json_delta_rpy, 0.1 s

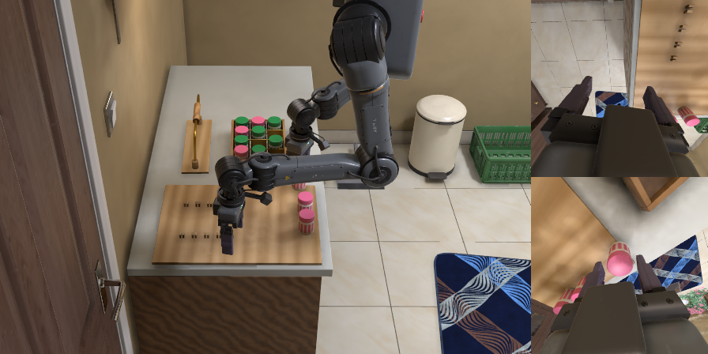R 203 -80 932, 0 0 -100, -29 -96 0, 59. L 310 344 1010, 0 0 -100, 0 -100 0, 94. Base. Camera -41 1628 2253, 16 -77 -62, -98 -21 1

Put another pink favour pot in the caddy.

{"right": {"position": {"x": -0.1, "y": 0.2, "z": -0.9}}}
